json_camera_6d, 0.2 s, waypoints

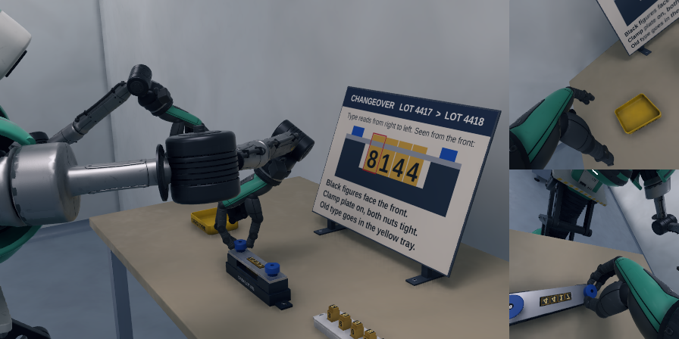R -27 138 1164, 4 96 28, -99 0 14, 18, tips 16 30 125, 23 63 125, 5 62 125, -10 42 56, -22 41 51. L -154 -27 1445, 3 96 27, -87 16 -46, 96, tips 15 12 123, 23 -106 124, 6 -106 125, -10 -40 66, -21 -39 60. Base. Camera 511, -4 -96 -27
{"right": {"position": [-0.027, 0.138, 1.164], "rotation": [-0.130, 0.288, -0.949, -0.991, 0.003, 0.137], "gripper": 0.018, "thumb": [0.016, 0.030, 0.125], "index": [0.023, 0.063, 0.125], "middle": [0.005, 0.062, 0.125], "ring": [-0.010, 0.042, 0.056], "little": [-0.022, 0.041, 0.051]}, "left": {"position": [-0.154, -0.027, 1.445], "rotation": [0.483, 0.218, -0.848, -0.875, 0.157, -0.458], "gripper": 0.096, "thumb": [0.015, 0.012, 0.123], "index": [0.023, -0.106, 0.124], "middle": [0.006, -0.106, 0.125], "ring": [-0.010, -0.040, 0.066], "little": [-0.021, -0.039, 0.060]}, "base": [0.000, 0.000, 0.000]}

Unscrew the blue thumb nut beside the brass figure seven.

{"right": {"position": [-0.028, 0.137, 1.163], "rotation": [0.423, 0.231, -0.877, -0.905, 0.158, -0.395], "gripper": 0.003, "thumb": [0.018, 0.057, 0.114], "index": [0.021, 0.048, 0.120], "middle": [0.006, 0.050, 0.120], "ring": [-0.010, 0.042, 0.056], "little": [-0.021, 0.041, 0.052]}, "left": {"position": [-0.155, -0.028, 1.444], "rotation": [0.483, 0.217, -0.848, -0.875, 0.159, -0.458], "gripper": 0.096, "thumb": [0.015, 0.012, 0.123], "index": [0.023, -0.106, 0.124], "middle": [0.006, -0.106, 0.125], "ring": [-0.010, -0.040, 0.067], "little": [-0.021, -0.039, 0.060]}, "base": [0.000, 0.000, 0.000]}
